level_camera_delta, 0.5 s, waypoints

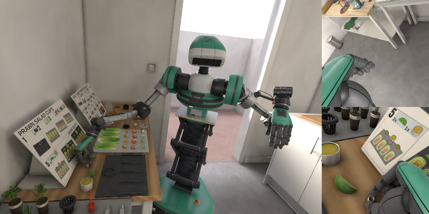R -322 590 716, 26 93 -27, -70 -1 -71, 3, tips 15 32 125, 16 56 127, 6 44 74, -10 40 66, -21 39 60. L 520 333 664, 0 100 0, 38 0 92, 96, tips 15 12 123, 21 -106 124, 4 -106 125, -13 -107 122, -28 -104 102. Base. Camera 1397, 3 33 94, 100 -10 0

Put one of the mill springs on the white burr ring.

R499479508500500500498t500509498i501492497m500500495r500500495l501500497 L500500500 B500500500
